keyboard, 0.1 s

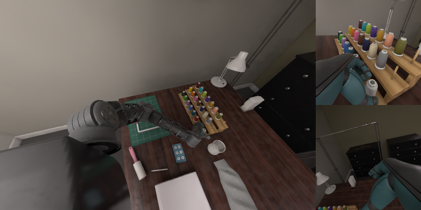R 356 153 -44, -4 69 73, 100 1 4, 96, tips 15 -12 123, 21 106 124, 4 106 125, -13 107 122. L 353 785 307, 67 75 3, 4 0 -100, 47, tips 15 -16 124, 24 -78 125, 6 -78 125, -10 -40 66. Base. Camera 846, 0 82 57, 100 0 0

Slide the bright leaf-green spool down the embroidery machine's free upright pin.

L> a9 r11 s1
